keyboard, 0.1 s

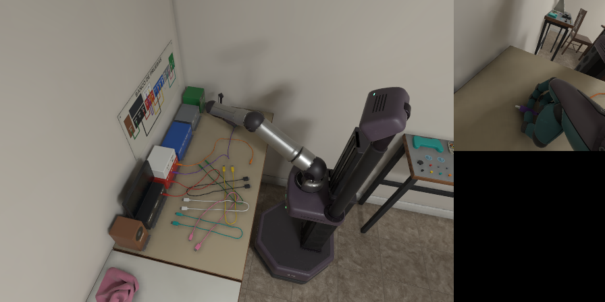R 48 1215 1213, 10 93 36, 97 -2 -22, 0, tips 18 35 106, 20 55 109, 7 45 63, -10 42 56, -22 42 51. Base. Camera 1220, 0 78 63, 100 0 0

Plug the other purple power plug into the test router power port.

> a7 r13 s12 q3 thumb 0 -2 1 index -1 2 1
